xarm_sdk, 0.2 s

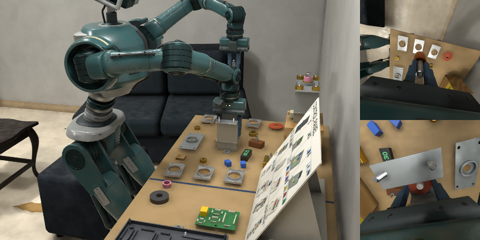R 464 -19 64, 1 1 -100, -100 1 -1, 57. L 438 222 234, -1 1 -100, 100 -2 -1, 18. Base. Camera 686 -1379 649, -27 89 -37, 96 28 -3
right.set_servo_cartesian([464.5, -19.5, 63.6, -179.5, 0.4, -90.7])
right.set_gripper_position(440)
left.set_servo_cartesian([438.3, 222.2, 234.3, -179.7, -0.4, 89.0])
left.set_gripper_position(142)
base.move(0.0, 0.0, 0.0)

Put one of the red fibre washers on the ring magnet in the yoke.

right.set_servo_cartesian([464.5, -19.5, 64.5, -179.5, 0.4, -90.7])
right.set_gripper_position(541)
left.set_servo_cartesian([438.1, 221.9, 234.9, -179.7, -0.4, 89.0])
left.set_gripper_position(0)
